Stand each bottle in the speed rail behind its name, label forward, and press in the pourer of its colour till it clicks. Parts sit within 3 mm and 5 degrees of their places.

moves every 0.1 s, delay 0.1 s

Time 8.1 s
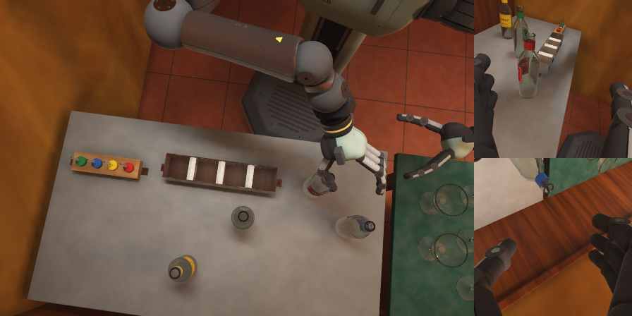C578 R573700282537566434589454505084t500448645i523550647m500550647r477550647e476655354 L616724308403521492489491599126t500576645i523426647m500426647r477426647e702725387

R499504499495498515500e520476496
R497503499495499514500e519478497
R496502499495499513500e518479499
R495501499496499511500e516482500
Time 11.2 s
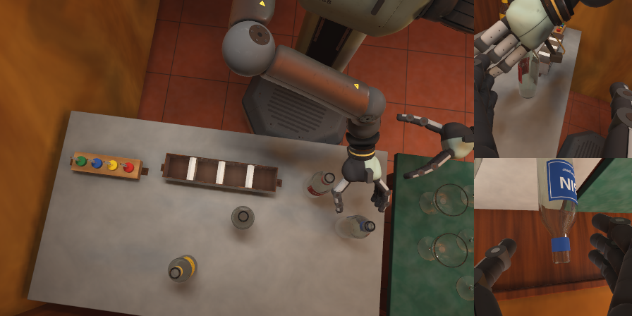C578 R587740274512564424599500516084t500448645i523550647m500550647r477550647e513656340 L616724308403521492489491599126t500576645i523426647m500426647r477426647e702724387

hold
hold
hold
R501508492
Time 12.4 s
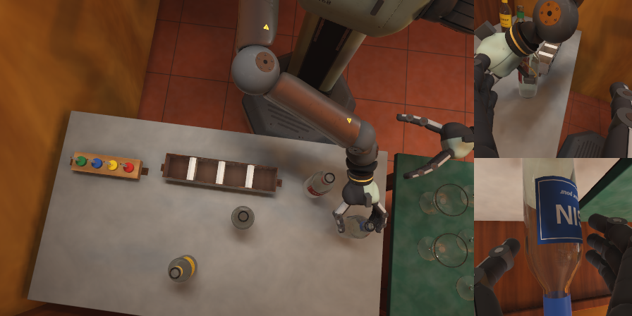C578 R591755261512564424599500516074t500454645i523545647m500545647r477545647e516674338 L616724308403521491489491599126t500576645i523426647m500426647r477426647e702725387

Rt500501500i500499500m500499500r500499500
Rt500504500i500495500m500495500r500495500
hold
Rt500505500i500495500m500495500r500495500
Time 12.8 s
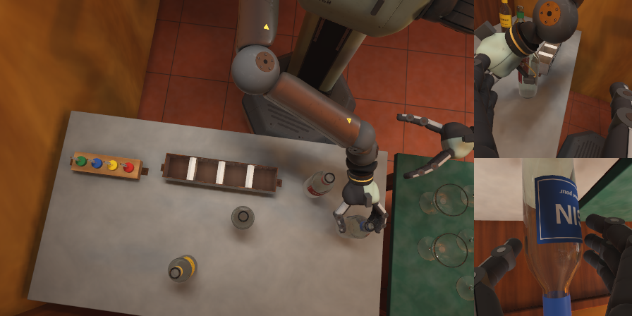C578 R591755261513564424599500516069t500456645i523543647m500543647r477543647e516673338 L616724308403521492489491599126t500576645i523426647m500426647r477426647e702725387

Rt500505500i500495500m500495500r500495500
Rt500505500i500495500m500495500r500495500
Rt500505500i500495500m500495500r500495500
Rt500500499i500495500m500500499r500495500
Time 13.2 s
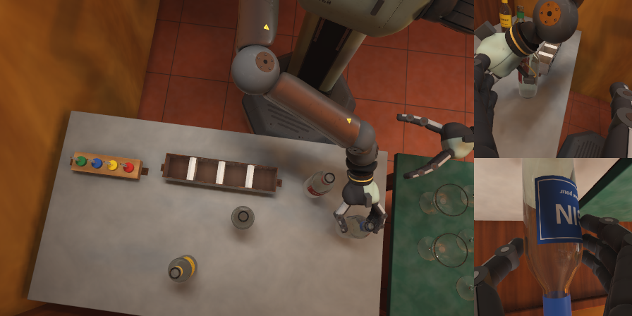C578 R591755261513564424599500517060t500460645i523536647m500538647r477536647e516673338 L616724308403521492489491599126t500576645i523426647m500426647r477426647e702725387

Ri500499500m500501500r500495500
Rr500495500
Rr500495500
Rt500506500i500497500m500497500r500498500
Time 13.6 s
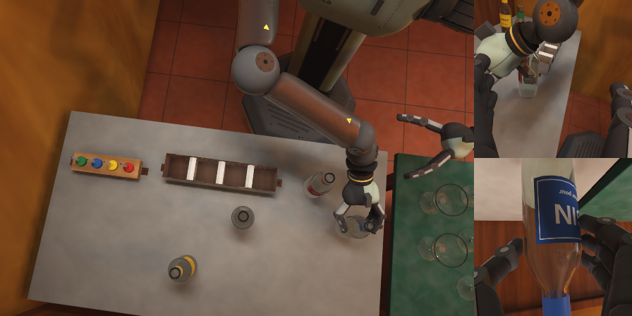C578 R591755261513564424599500517061t500459645i523535647m500538647r477532647e516673338 L616724308403521492489491599126t500576645i523426647m500426647r477426647e702725387

Rt500519497i500490498m500490499r500492498
Rt500530492i500484496m500484497r500486496
R500497501t500532491i500483496m500484497r500484496
R500486502t500533490i500482496m500482496r500482495
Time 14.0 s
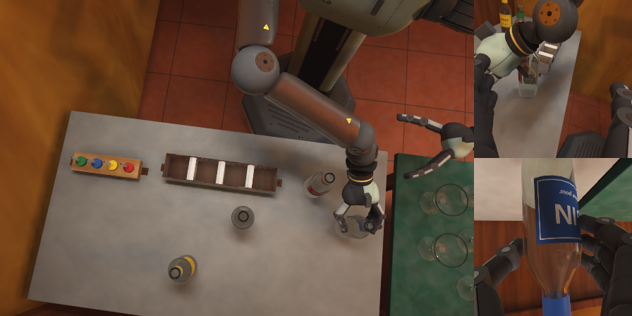C578 R591755261513564424599500516057t500462645i523534646m500536647r477531647e516673338 L616724308403521492489491599126t500576645i523426647m500426647r477426647e702725387

R498471502499499500500
R494458504499497499500
R490451507499495499500r500483496e477470506
R485448509500492500500e472465509
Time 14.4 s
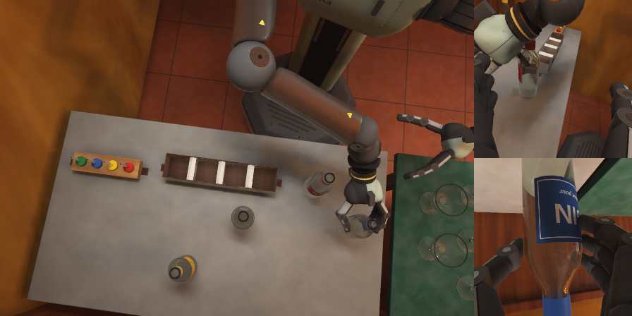C578 R590745262514564424598500519056t500462644i523533646m500536646r477530646e512668338 L616724308403521492490491599126t500576645i523426647m500426647r477426647e702725387

R480450510500490500500e465468513
R474453511499488500500e456472519
R468458513499487500500e451477524
R460468515500487500500e448485528
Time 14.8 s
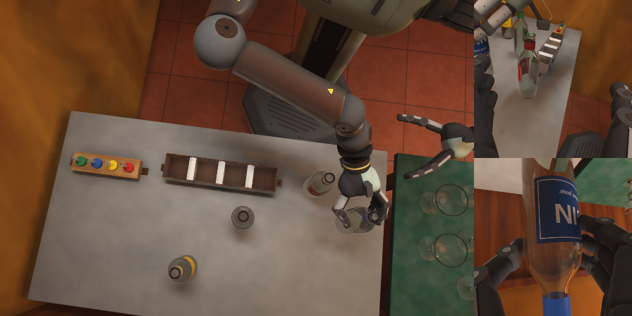C578 R582723265525563427594500533056t500462644i523533646m500536646r477530646e496654345 L616724308403521492489491599126t500576645i523426647m500426647r477426647e702725387

R454478515500487500500e446493532
R449492515500488500500e448503534
R448504516500490500500e452510535
R452512519500491500500e459513534
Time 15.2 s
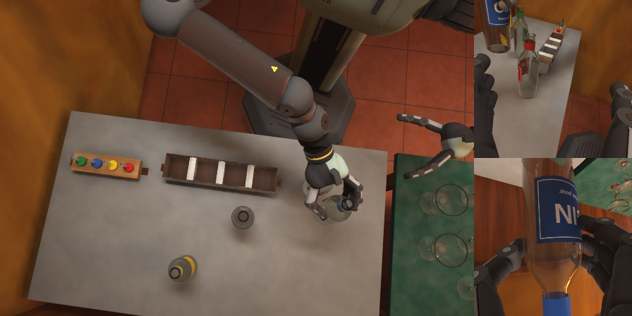C578 R563714272539564433586500550056t500462644i523533646m500536646r477530646e472650359 L616724308403521492489491599126t500576645i523426647m500426647r477426647e702724387

R454517523501492501500
R458521528501493501500
R462523530500493501500
R465524531501494500500e475515535
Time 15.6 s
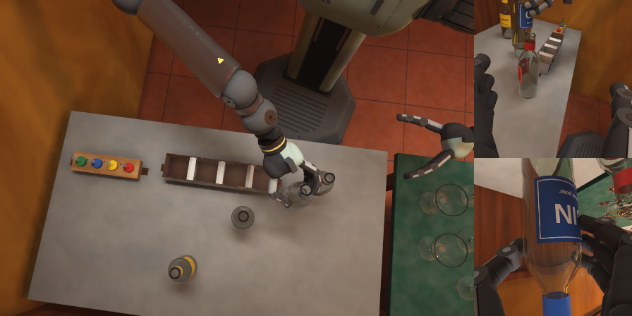C578 R543722281546565439580500560056t500462644i523533646m500536646r477530646e455656375 L616724308403521492489491599126t500576645i523426647m500426647r477426647e702724387

R468525531501495500500e479513534
R474523528501497501500
R482518523501498501500
R491509513
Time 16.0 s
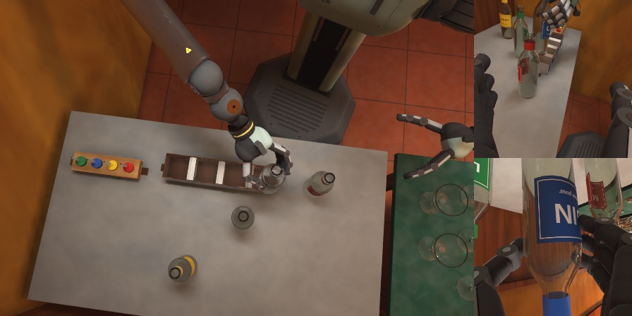C578 R530733294550565443575500566056t500462644i523533646m500536646r477530646e445663390 L615724308403521492489491599126t500576645i523426647m500426647r477426647e702725387

R497502505500499500500
hold
hold
hold
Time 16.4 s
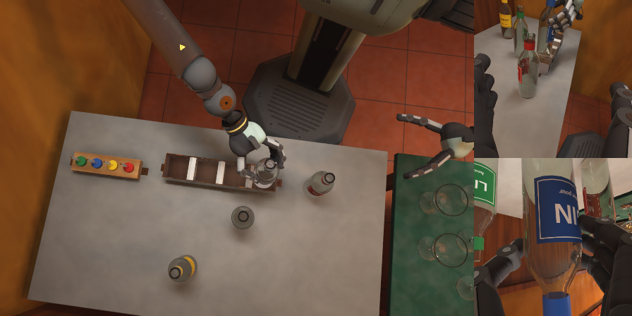C578 R527736297551566444574500568056t500462644i523533646m500536646r477530646e444664393 L615724308403521492489491599126t500576645i523426647m500426647r477426647e702725387

hold
R501504502
R502510502
R501515502
R500518501
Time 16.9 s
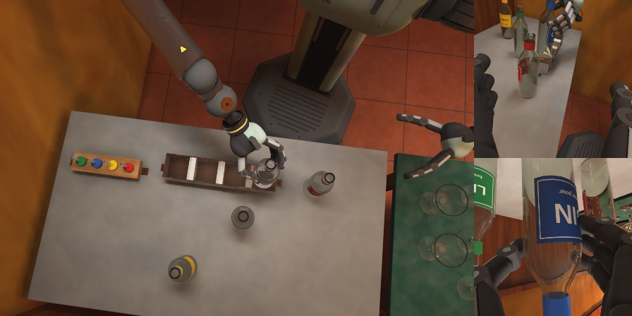C578 R528738297551566445574500568056t500462644i523533646m500536646r477530646e444666392 L615724308403521492489491599126t500576645i523426647m500426647r477426647e702725387

R500522501
R500523502e503511493
R499520502
R499514502
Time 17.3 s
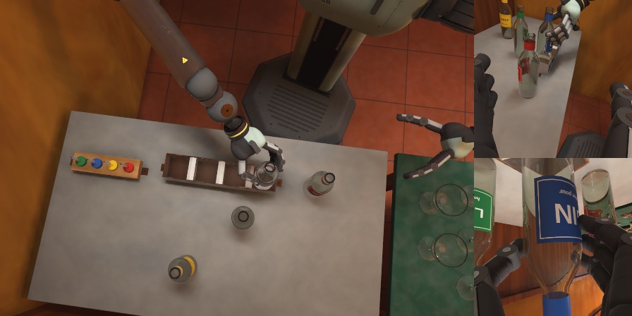C578 R528748297551566445574500568056t500462644i523533646m500536646r477530646e444671390 L615724308403521492489491599126t500576645i523426647m500426647r477426647e702725387

R500510502
R500508501
R500504501
R499501502501500500500
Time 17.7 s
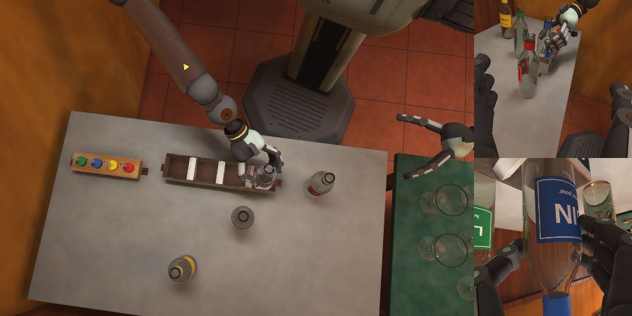C578 R528753297551566444574500568056t500462644i523533646m500536646r477530646e445674389 L615724308403521492489491599126t500576645i523426647m500426647r477426647e702724387

hold
R500500501
R501501501t500525494i500487498m500487498r500487497
Rt500509499i500495500m500496500r500496500
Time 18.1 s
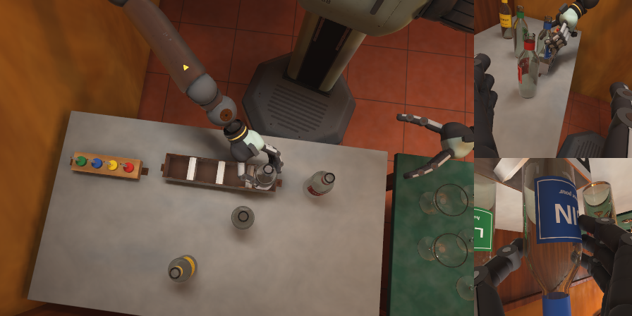C578 R528753297551566445574499567056t500462644i523533646m500536646r477530646e445674389 L615724308403521492489491599126t500576645i523426647m500426647r477426647e702724387

Rt500499500i500501500m500501500r500501500
R500501502
Ri500501500m500501500r500501500
Rt500500499i500501500m500501500r500501500
Rt500498500i500503500m500503500r500503500
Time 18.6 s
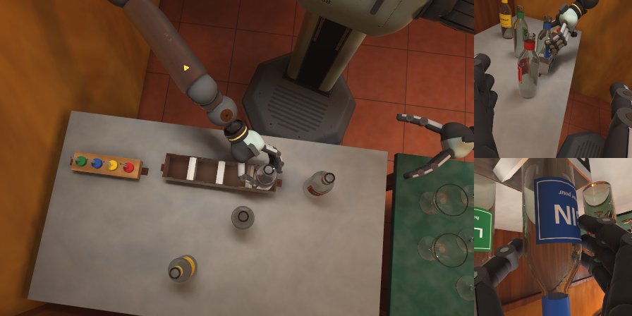C578 R528754297551566445574499567060t500460644i523535647m500537647r477532647e445674389 L616724308403521492489491599126t500576645i523426647m500426647r477426647e702724387

Rt500494500i500508500m500506500r500509500
Rt500489500i500511500m500509500r500517499
Ri500510500m500508500r500513500
Rt500495501i500506500m500505500r500508500
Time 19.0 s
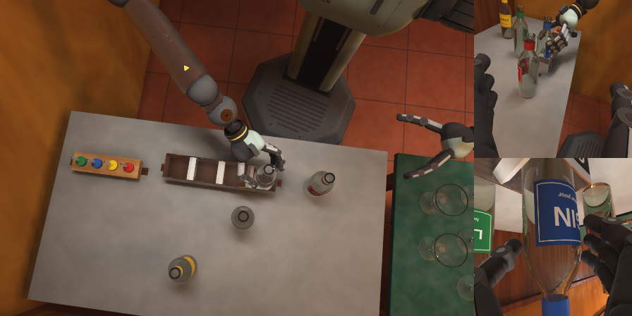C578 R528754297551566445574499568073t500453644i523543647m500544647r477543647e445674389 L615724308403521492489491599126t500576645i523426647m500426647r477426647e702725387

Rt500499501r500502500
R499498502
R493493508t500501500
R487487514
R479480521
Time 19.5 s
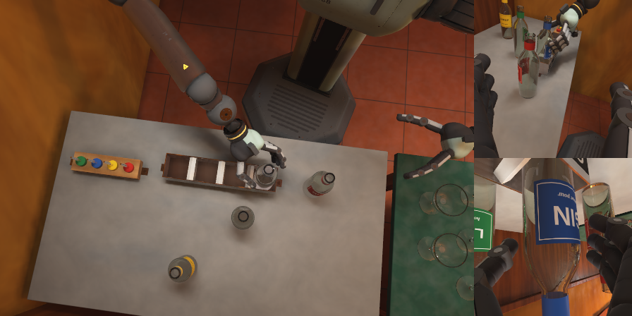C578 R527753299551566445574499567079t500451645i523547647m500547647r477547647e444673391 L616724308403521492489491599126t500576645i523426647m500426647r477426647e702724387

R474477524500501500500t500499500i500502500m500502500r500502500e488487538
R468478511500503500500t500497500i500503500m500503500r500503500e493487529
R466483493501505501500i500503500
R468490475501504501500
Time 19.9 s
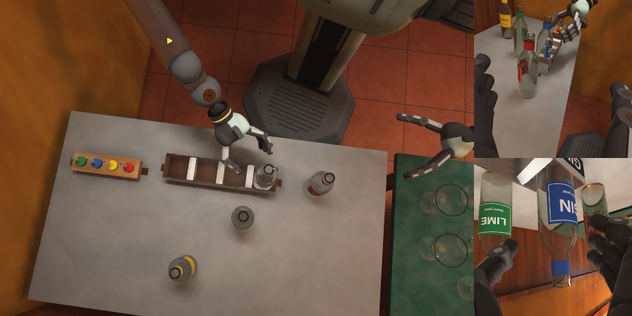C578 R516744306550566444575500566080t500451645i523548647m500548647r477548647e440669405 L615724308403521492489491599126t500576645i523426647m500426647r477426647e702725387

R476497464499503500500
R485502458498503499500
R492503457498504499500e509503469
R497503464498504499500e510502471
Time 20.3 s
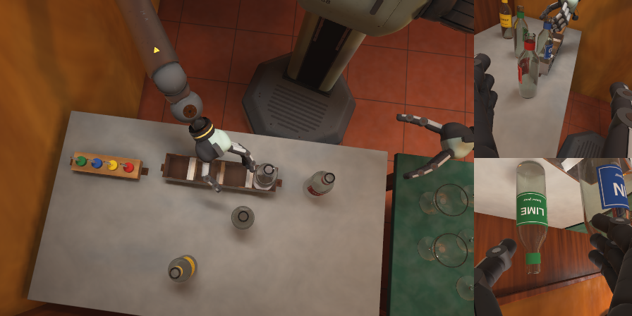C578 R505742291546566441579500562083t500449645i523549647m500549647r477550647e441668399 L615724308403521491489491599126t500576645i523426647m500426647r477426647e702725387

R500503474498503499500
R500502487
R500499497499501500500
hold
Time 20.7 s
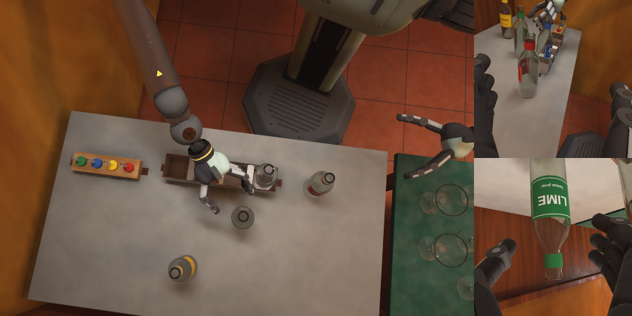C578 R504744278545564438581500558083t500449645i523549647m500550647r477550647e444669390 L616724308403521492489491599126t500576645i523426647m500426647r477426647e702724387

hold
R504505494
R508511488
R510514485
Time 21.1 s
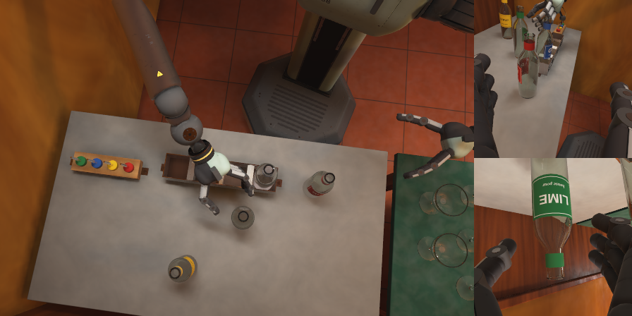C578 R505745278545564437582500558083t500448645i523549647m500550647r477550647e445670389 L615724308403521491489491599126t500576645i523426647m500426647r477426647e702724387

R510515486t500503500i500499500m500498500r500498500
R509513488t500502500i500500499m500499500r500499500
R508511490t500510500i500496500m500496500r500496500
R507509491t500501500i500499500m500499500r500499500
